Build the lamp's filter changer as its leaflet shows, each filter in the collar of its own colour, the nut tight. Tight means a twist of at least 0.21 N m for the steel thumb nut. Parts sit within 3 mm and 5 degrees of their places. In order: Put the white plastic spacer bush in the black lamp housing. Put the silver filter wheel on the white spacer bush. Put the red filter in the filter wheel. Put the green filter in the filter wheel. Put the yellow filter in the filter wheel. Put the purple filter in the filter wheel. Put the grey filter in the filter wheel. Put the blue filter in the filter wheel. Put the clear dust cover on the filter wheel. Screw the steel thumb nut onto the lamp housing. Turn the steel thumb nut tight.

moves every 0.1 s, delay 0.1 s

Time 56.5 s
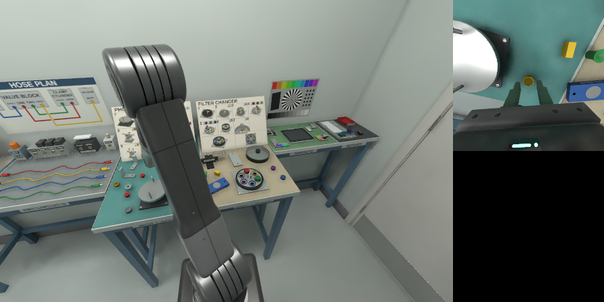C538 R446656376500600500584500554033e462521327

R501510500
R501504499
hold
hold
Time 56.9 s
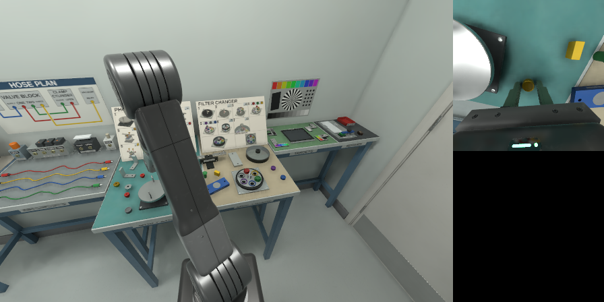C538 R446659376500600500584500554033e461522329

hold
R500499499500499500467
hold
R501499500500500500500
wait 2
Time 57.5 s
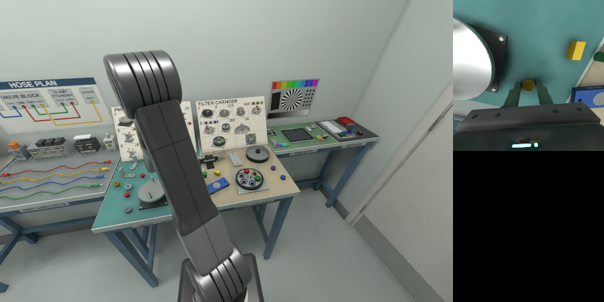C538 R446659376500600500584500555030e461522329

hold
hold
hold
R500483499
R501465499
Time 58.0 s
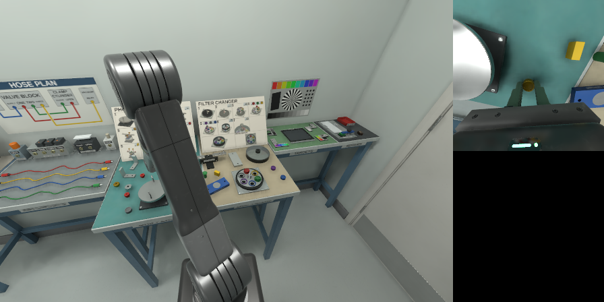C538 R446657376500600500584500555024e462521327

R506453501
R513452504
R527463509
R541477514
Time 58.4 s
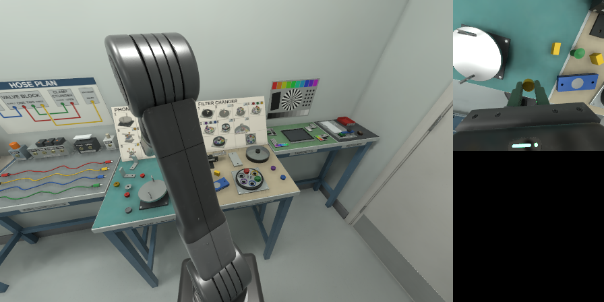C538 R452638378499600500584500555024e473515316

R550490517
R552497518
R553499518
R553500518
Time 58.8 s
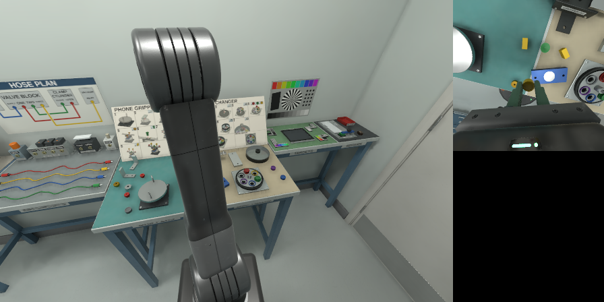C538 R473635386499600500584501555024e481514317

R553500518
R553501518
R553501518
R552501518
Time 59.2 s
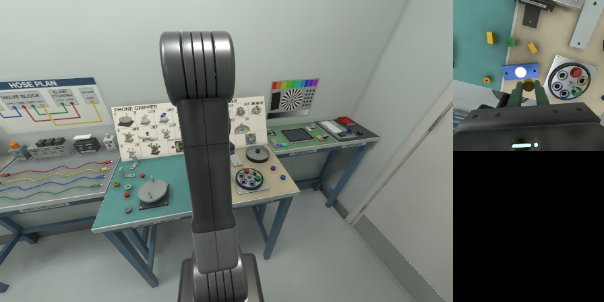C538 R496635393499600500584501555024e487516324

R552500518
R553500518
R553502518
R550506518
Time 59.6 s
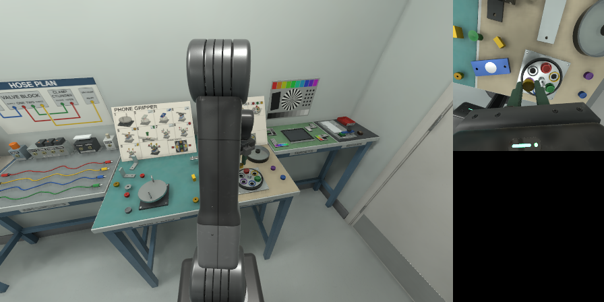C538 R518635401499600500584501555024e496519332

R542516514
R531526510
R516527505
R505521501
